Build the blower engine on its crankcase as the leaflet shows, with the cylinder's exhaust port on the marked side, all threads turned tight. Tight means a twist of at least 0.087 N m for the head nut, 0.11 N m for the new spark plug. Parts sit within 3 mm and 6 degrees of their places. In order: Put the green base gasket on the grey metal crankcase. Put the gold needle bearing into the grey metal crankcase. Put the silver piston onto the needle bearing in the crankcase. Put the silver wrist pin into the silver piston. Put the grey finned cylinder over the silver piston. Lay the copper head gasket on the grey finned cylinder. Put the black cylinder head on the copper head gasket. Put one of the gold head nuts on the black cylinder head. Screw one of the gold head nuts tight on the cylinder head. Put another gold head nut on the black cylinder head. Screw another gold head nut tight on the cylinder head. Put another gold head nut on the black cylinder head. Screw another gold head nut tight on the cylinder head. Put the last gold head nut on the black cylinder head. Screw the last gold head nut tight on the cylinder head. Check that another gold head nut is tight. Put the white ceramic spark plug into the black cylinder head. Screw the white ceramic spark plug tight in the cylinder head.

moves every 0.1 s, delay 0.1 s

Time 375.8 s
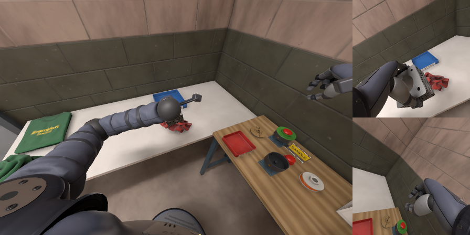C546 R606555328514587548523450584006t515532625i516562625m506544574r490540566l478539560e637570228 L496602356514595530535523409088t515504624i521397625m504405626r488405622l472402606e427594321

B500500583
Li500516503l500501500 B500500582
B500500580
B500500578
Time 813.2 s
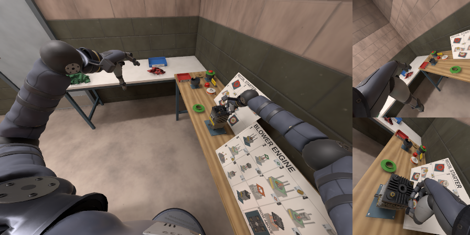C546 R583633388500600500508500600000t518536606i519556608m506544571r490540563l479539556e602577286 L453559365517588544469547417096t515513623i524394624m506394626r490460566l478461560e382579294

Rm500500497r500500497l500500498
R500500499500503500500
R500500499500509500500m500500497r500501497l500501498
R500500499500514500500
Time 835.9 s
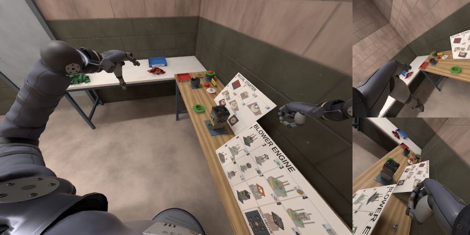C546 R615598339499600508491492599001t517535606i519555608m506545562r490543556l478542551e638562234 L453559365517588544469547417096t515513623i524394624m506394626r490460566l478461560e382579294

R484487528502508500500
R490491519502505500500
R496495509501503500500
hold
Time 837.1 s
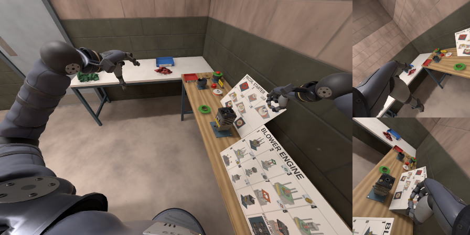C546 R607592353500599511504489599001t517535606i519555608m506545562r490543556l478542551e633562250 L452559365516588544469547417096t515513623i524394624m506394626r490460566l478461560e381579294

B500500537
R502500499 B500500518
R505501498
R505501498 L505500499
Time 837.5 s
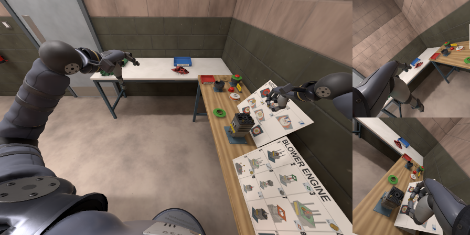C546 R607591353501599510504490599001t517535606i519555608m506545562r490543556l478542551e634562250 L453559365517588544469547417096t515513623i524394624m506394626r490460566l478461560e383579293

R502500499 L503500500
hold
hold
hold
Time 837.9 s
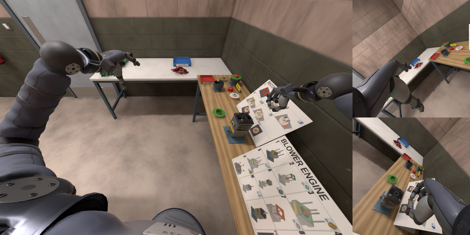C546 R607592353500599510504490599001t517535606i519555608m506545562r490543556l478542551e633562250 L453559365517588544469547417096t515513623i524394624m506394626r490460566l478461560e382579294

hold
hold
R499507507499501500500
R496515515
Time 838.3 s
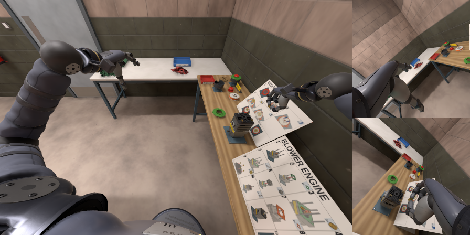C546 R607592353500599511504490599001t517535606i519555608m506545562r490543556l478542551e633562250 L453559365517588544469547417096t515513623i524394624m506394626r490460566l478461560e382579294

R493524524498502500500
R492530531497503500500
R491535535496503500500
R491537537497503500500
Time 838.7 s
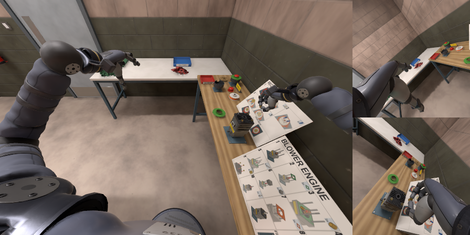C546 R605601362500600507507493599001t517535606i519555608m506545562r490543556l478542551e629566259 L453559365517588544469547417096t515513623i524394624m506394626r490460566l478461560e382579294

R491536537497504500500
R491534533497504500500
R493528525
R496522516499501499500
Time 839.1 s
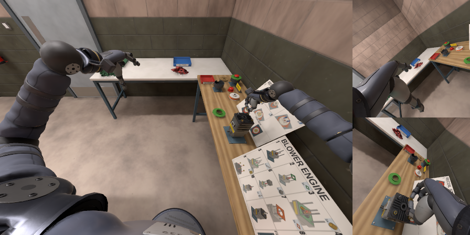C546 R601617378499600501512499599001t517535606i519555608m506545562r490543556l478542551e616572275 L453559365517588544469547417096t515513623i524394624m506394626r490460566l478461560e382579293

R498516509
R499513504500501500500e494502505
R500513502
R500512501
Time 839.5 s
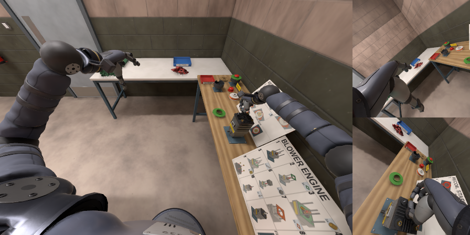C546 R599625383500600500514500599001t517535606i519555608m506545562r490543556l478542551e610574280 L453559365517588544469547417096t515513623i524394624m506394626r490460566l478461560e382579294

R500507500
R500502500
hold
hold
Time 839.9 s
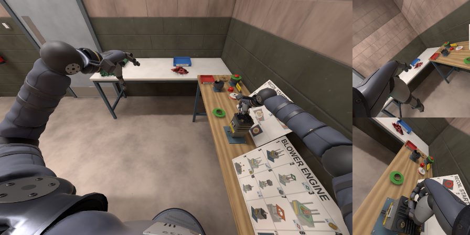C546 R599629383500600500514500599001t517535606i519555608m506545562r490543556l478542551e610575280 L453560365517588544469547417096t515513623i524394624m506394626r490460566l478461560e382579293

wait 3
R500503500
R500507500
R500507500
R500505500
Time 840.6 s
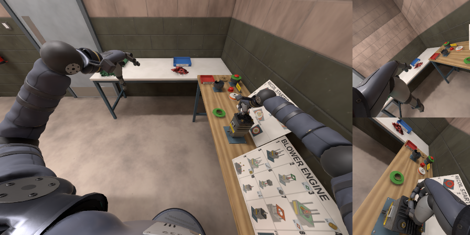C546 R599630383500600500514500599001t517535606i519555608m506545562r490543556l478542551e609576280 L453559365517588544469547417096t515513623i524394624m506394626r490460566l478461560e382579294

R500505500
R500504500
hold
hold
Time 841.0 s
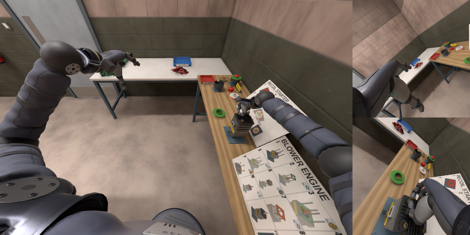C546 R599632383500600500514500599001t517534606i519555608m506545562r490543556l478542551e609577280 L453559365517588544469547417096t515513623i524394624m506394626r490460566l478461560e382579293

R500501500t501505498m500500501
Rt500500499i500502499m500500502r500499501l500500501
Rt500498500i500505500r500499502l500499502
Rt498498500i502504500m500500503r500499503
R500500500t495499500i506501500l501499502
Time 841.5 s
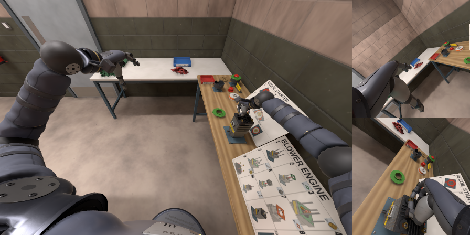C546 R599633383500600500514500599004t517533606i519558608m506545564r490542557l478542552e609577280 L453559365517588544469547417096t515513623i524394624m506394626r490460566l478461560e382579294

Rt492501500i508498500m500499502r500500502l501500502
Rt492502500i507497500m500500502
Rt496503500i503496500r500500501
Rt501505499i499494499r500500501l500500501
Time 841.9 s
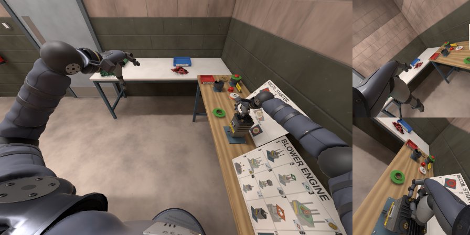C546 R599633383500600500514500599002t509534606i527557608m506545567r490542559l478541554e609577280 L453560365517588544469547417096t515513623i524394624m506394626r490460566l478461560e382579293

Rt505507499i496492498m500500501
Rt506506499i496493498r500500501
Ri496495498
hold
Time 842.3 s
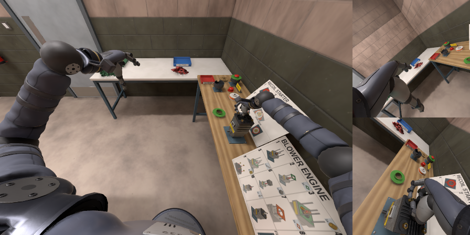C546 R599632383500600500514500599000t511537607i526552608m506545568r490542560l478541555e609577280 L453560365517588544469547417096t515513623i524394624m506394626r490460566l478461560e382579293

Rt504504498i496496497m500500501
Rt505504498
Rt506504497i497496496r500500501l501500501
Rt506504497i497495497
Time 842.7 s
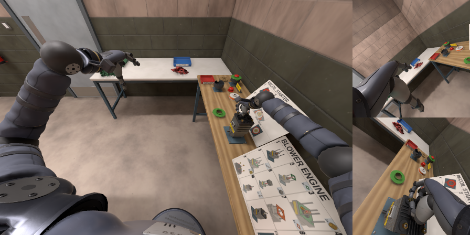C546 R599632383500600500514500599000t513536607i523554609m506545569r490542561l478541555e609577280 L453560365517588544469547417096t515513623i524394624m506394626r490460566l478461560e382579293

hold
Rt505505497i499495497
Rt502499500i499500500
Ri499503499
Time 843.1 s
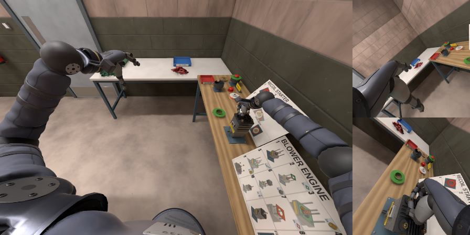C546 R599633383500600500514500599000t518535607i519555608m506545569r490542562l479541556e609577280 L453559365517588544469547417096t515513623i524394624m506394626r490460566l478461560e382579293

Rt501498499i499505499
Rt500498499i501504499
Rt496499499i504502500
Rt492500500i507499500
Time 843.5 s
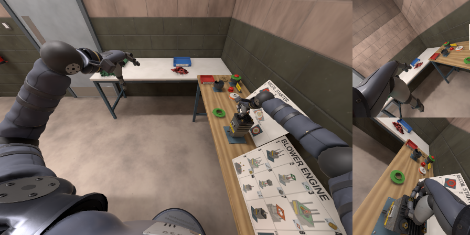C546 R599633383500600500514500599005t518532606i519560608m506545569r490542562l479541556e609577280 L453559365517588544469547417096t515513623i524394624m506394626r490460566l478461560e382579294

R500500500t490502500i508496500
Rt493503500i505496500
Rt499504500i501494500
Rt504507499i497493498
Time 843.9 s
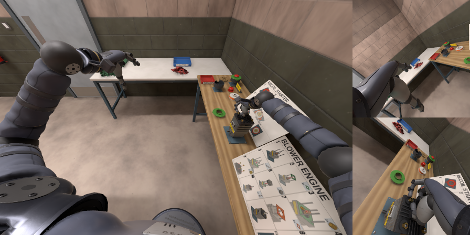C546 R599633383500600500514500599001t508534606i527556608m506545569r490542562l479541556e609577280 L453559365517588544469547417096t515513623i524394624m506394626r490460566l478461560e382579294

Rt505508498i495492497
Rt505505499
Ri496495498
Rt505503498
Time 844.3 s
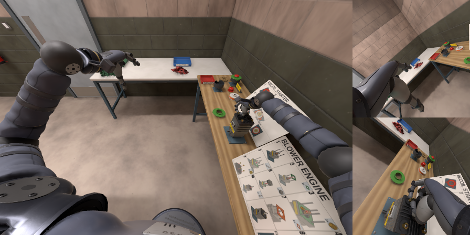C546 R599633383500600500514500599000t511538606i525553608m506545569r490542562l479541556e609577280 L453560365517588544469547417096t515513623i524394624m506394626r490460566l478461560e382579293

Rt506503498i497496497
Ri497496497
Rt506504497
Ri497495497
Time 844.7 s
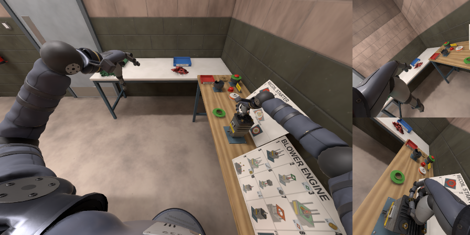C546 R599633383500600500514500599000t514536607i522554608m506545569r490542562l479541556e609577280 L453560365517588544469547417096t515513623i524394624m506394626r490460566l478461560e382579293

Rt505505497i498495497
hold
Rt502499500i500502500
Rt501498500i499505500
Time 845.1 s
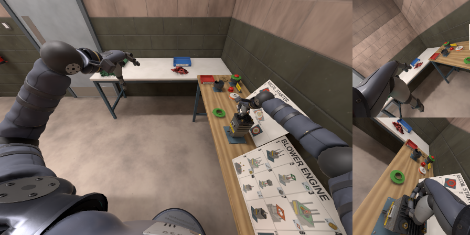C546 R599633383500600500514500599000t518535606i519555608m506545569r490542562l479541556e609577280 L453559365517588544469547417096t515513623i524394624m506394626r490460566l478461560e382579293

hold
Rt497499499i502503499
Rt493500500i506500500
Rt490501500i509497500
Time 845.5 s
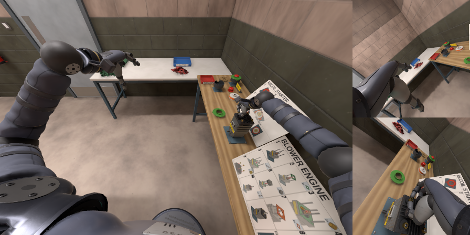C546 R599633383500600500514500599005t517533606i519560608m506545569r490542562l479541556e609577280 L453559365517588544469547417096t515513623i524394624m506394626r490460566l478461560e382579294

Rt491502500
Rt497503499i503495499
Rt502506499i498494498
Rt505508498i495492497
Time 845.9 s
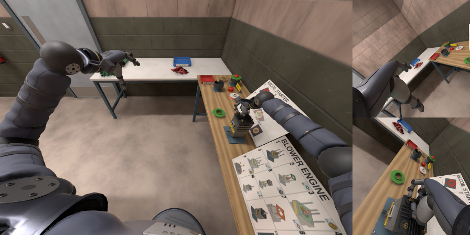C546 R599633383500600500514500599000t508535606i527555608m506545569r490542562l479541556e609577280 L453559365517588544469547417096t515513623i524394624m506394626r490460566l478461560e382579294

Rt506506499
Rt505504499
hold
Rt506503498i497495497
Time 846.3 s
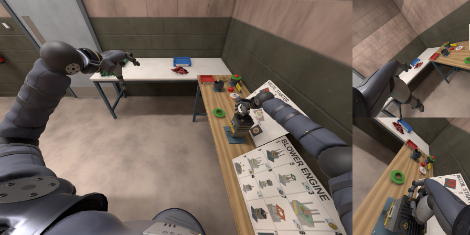C546 R599632383500600500514500599000t511537606i525554608m506545569r490542562l479541556e609577280 L453559365517588544469547417096t515513623i524394624m506394626r490460566l478461560e382579294

hold
Rt506504498i496495497
Rt506505498
Rt505505497
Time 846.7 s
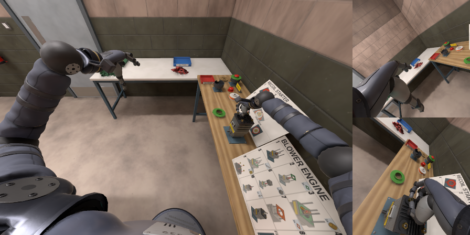C546 R599633383500600500514500599000t514536607i521554609m506545569r490542562l479541556e609577280 L453560365517588544469547417096t515513623i524394624m506394626r490460566l478461560e382579293

Rt505505497i499495497
Rt502499499i499501499
Rt502498499i499503499
Rt501498500i499505500
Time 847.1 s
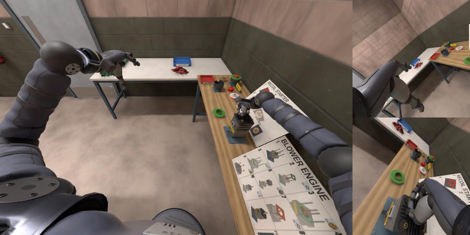C546 R599633383500600500514500599001t518534606i519556608m506545569r490542562l479541556e609577280 L453559365517588544469547417096t515513623i524394624m506394626r490460566l478461560e382579294

Rt499498500i501504500
Rt495499500i504502500
Rt491501500i508498500
Rt491502500i508496500
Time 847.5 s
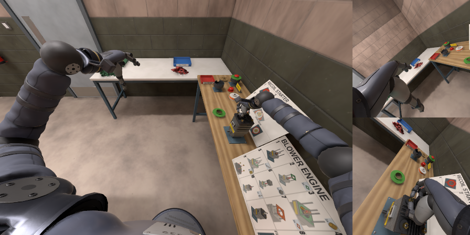C546 R599633383500600500514500599006t515532606i521560608m506545569r490542562l479541556e609577280 L453559365517588544469547417096t515513623i524394624m506394626r490460566l478461560e382579294

Rt494503500i504495500
Rt500505499i500494498
Rt504507499i496493498
Rt506508498i496493497
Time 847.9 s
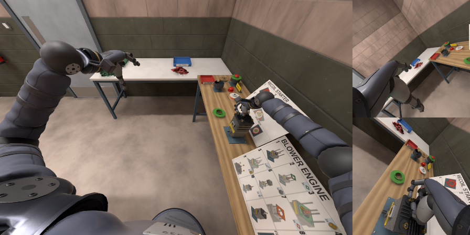C546 R599633383500600500514500599000t509536606i527554608m506545569r490542562l479541556e609577280 L453559365517588544469547417096t515513623i524394624m506394626r490460566l478461560e382579294

Rt505504499i496495498
hold
Rt505503498
Rt506504498i497495497
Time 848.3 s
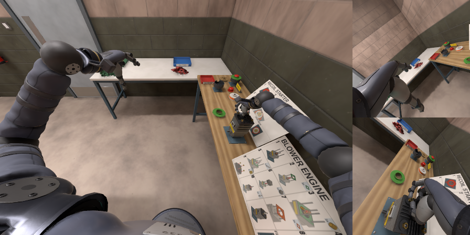C546 R599633383500600500514500599000t511537607i524554609m506545569r490542562l479541556e609577280 L453559365517588544469547417096t515513623i524394624m506394626r490460566l478461560e382579294

Ri497495497
Rt506504497i496495496
Rt505505497i497495497
Rt505505497
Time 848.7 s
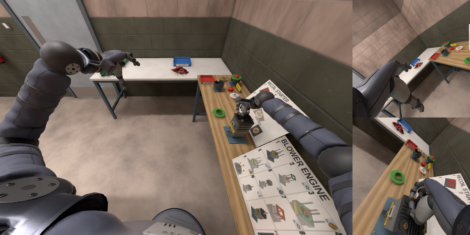C546 R599633383500600500514500599000t515535607i520555609m506545569r490542562l479541556e609577280 L453560365517588544469547417096t515513623i524394624m506394626r490460566l478461560e382579293

Rt504506497i500495497
Rt502499500i500502500
Rt501498499i499505499
Rt500498499i500505499
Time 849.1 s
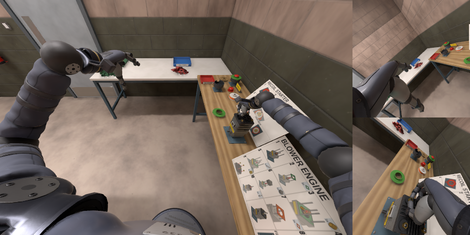C546 R599633383500600500514500599002t518534607i519556608m506545569r490542562l479541556e609577280 L453559365517588544469547417096t515513623i524394624m506394626r490460566l478461560e382579294

Rt497499500i503503500
Rt493500500i507499500
Rt491501500i509497500
Rt492502500i506496500
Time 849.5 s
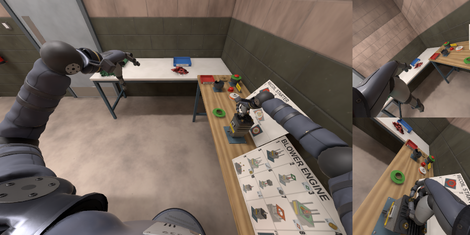C546 R599633383500600500514500599004t514533606i523559608m506545569r490542562l479541556e609577280 L453559365517588544469547417096t515513623i524394624m506394626r490460566l478461560e382579293

Rt497504500i501495500
R500500500t502506499i497493498
Rt505508498i495492497
Rt506505499
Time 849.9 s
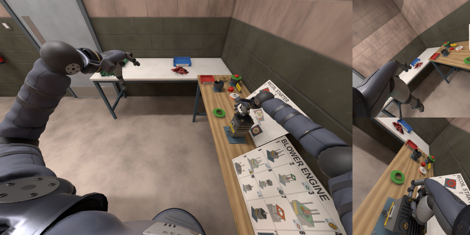C546 R599633383500600500514500599000t510537606i526553608m506545569r490542562l479541556e609577280 L453559365517588544469547417096t515513623i524394624m506394626r490460566l478461560e382579294

hold
Ri497496497
Rt506504498
Ri496496497
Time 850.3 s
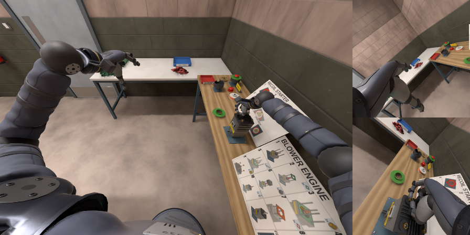C546 R599633383500600500514500599000t512537607i524554608m506545569r490542562l479541556e609577280 L453559365517588544469547417096t515513623i524394624m506394626r490460566l478461560e382579294

Rt506504497
Rt506504497i497495497
hold
hold
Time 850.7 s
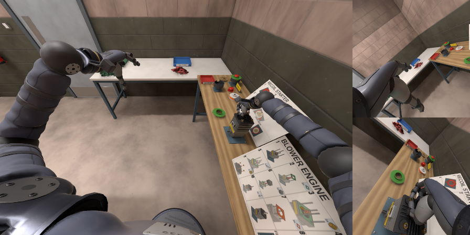C546 R599633383500600500514500599000t516535607i519555608m506545569r490542562l479541556e609577280 L453559365517588544469547417096t515513623i524394624m506394626r490460566l478461560e382579293

Rt502499500i500501500
Ri500504500
Rt501498500i499505500
Rt498498499i501504499
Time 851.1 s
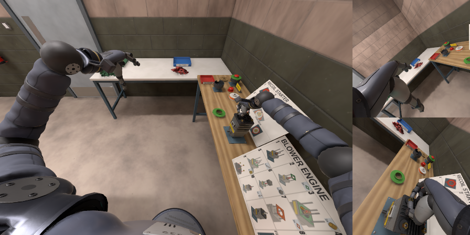C546 R599633383500600500514500599003t518534607i519557608m506545569r490542562l479541556e609577280 L453559365517588544469547417096t515513623i524394624m506394626r490460566l478461560e382579294

Rt494499499i505501499
Rt491501500i508498500
Rt491502500i507496500
Rt496503500i504495500
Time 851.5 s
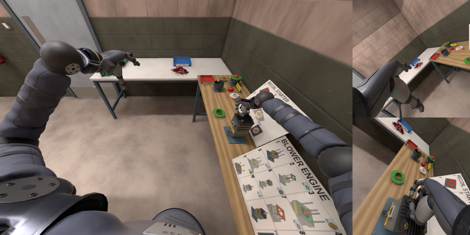C546 R599633383500600500514500599004t511533606i525559608m506545569r490542562l479541556e609577280 L453560365517588544469547417096t515513623i524394624m506394626r490460566l478461560e382579293

Rt501505499i499494499
Rt505508499i496492498
Rt506506499
Ri496495498
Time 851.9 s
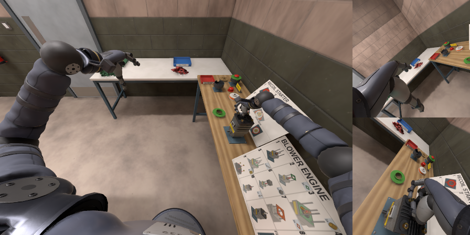C546 R599633383500600500514500599000t510537606i526553608m506545569r490542562l479541556e609577280 L453559365517588544469547417096t515513623i524394624m506394626r490460566l478461560e382579293

Rt505504498
Rt505504498
Rt505504497i497495496
Rt506504497
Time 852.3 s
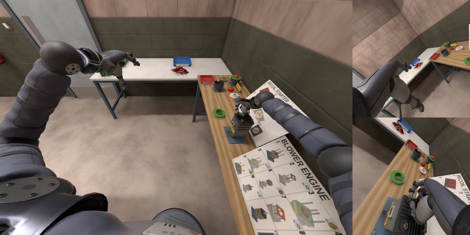C546 R599633383500600500514500599000t512536607i523554609m506545569r490542562l479541556e609577280 L453559365517588544469547417096t515513623i524394624m506394626r490460566l478461560e382579294

Rt506505497i497495496
Rt506505497i498495497
hold
Rt502500500i499501500
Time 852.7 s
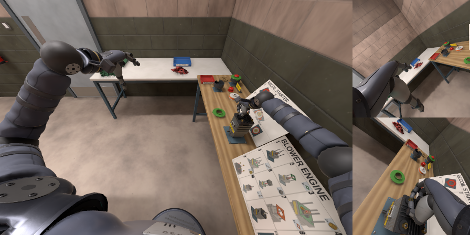C546 R599633383500600500514500599000t517535607i519555608m506545569r490542562l479541556e609577280 L453560365517588544469547417096t515513623i524394624m506394626r490460566l478461560e382579293

Rt501499500i499503500
Rt501498499i499505499
Rt500498499i501504499
Rt496499500i504502500
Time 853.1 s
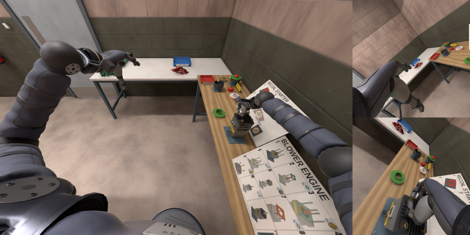C546 R599633383500600500514500599004t518533606i518558608m506545569r490542562l479541556e609577280 L453559365517588544469547417096t515513623i524394624m506394626r490460566l478461560e382579294

Rt492501500i507499500
Rt490502500i508496500
Rt493503500i505496500
Rt499504499i501495499
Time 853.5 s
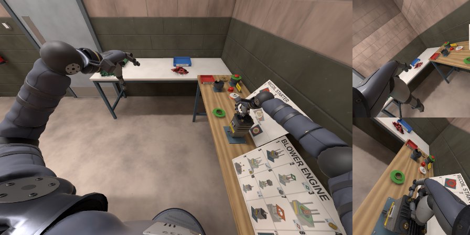C546 R599633383500600500514500599003t509534606i526557608m506545569r490542562l479541556e609577280 L453559365517588544469547417096t515513623i524394624m506394626r490460566l478461560e382579294

Rt504506499i497493498
Rt505507498i495492497
Rt505505499i496494498
Rt505504499
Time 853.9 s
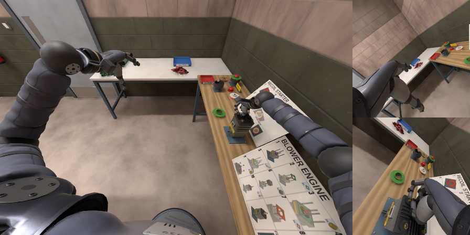C546 R599633383500600500514500599000t510537606i525553608m506545569r490542562l479541556e609577280 L453560365517588544469547417096t515513623i524394624m506394626r490460566l478461560e382579293

Rt506504498i497495497
Ri496495497
Rt506504497i496495496
Rt506504497
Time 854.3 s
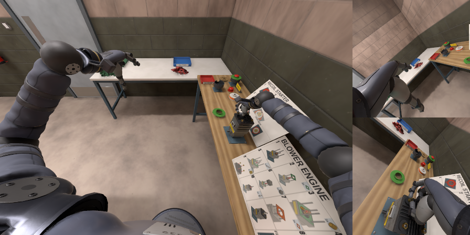C546 R599633383500600500514500599000t513536607i523554609m506545569r490542562l479541556e609577280 L453559365517588544469547417096t515513623i524394624m506394626r490460566l478461560e382579294

Rt506505497i498495496
hold
Ri499495497
Rt502499500i499501500
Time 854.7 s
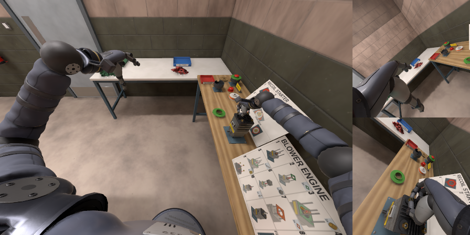C546 R599633383500600500514500599000t517535606i519555608m506545569r490542562l479541556e609577280 L453559365517588544469547417096t515513623i524394624m506394626r490460566l478461560e382579293

Rt502498500i499504500
Rt501497500i499505500
Rt498498500i503503500
Rt493500500i506500500
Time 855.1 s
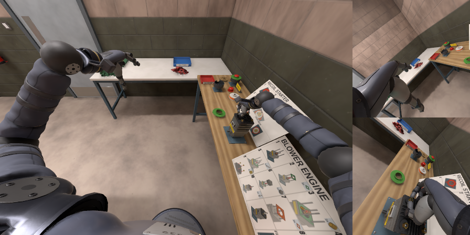C546 R599633383500600500514500599005t518532606i518559608m506545569r490542562l479541556e609577280 L453559365517588544469547417096t515513623i524394624m506394626r490460566l478461560e382579294

Rt491502500i509497500
Rt491503500
Rt496504500i502496499
Rt502506499i498494498
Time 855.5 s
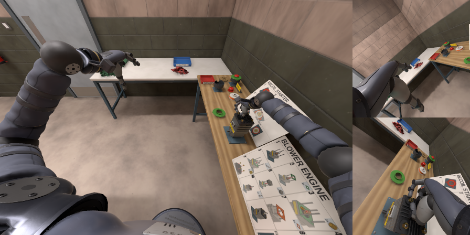C546 R599633383500600500514500599002t508534606i527557608m506545569r490542562l479541556e609577280 L453559365517588544469547417096t515513623i524394624m506394626r490460566l478461560e382579294

Rt505507498i495492497
Rt506505499
hold
Rt505503498
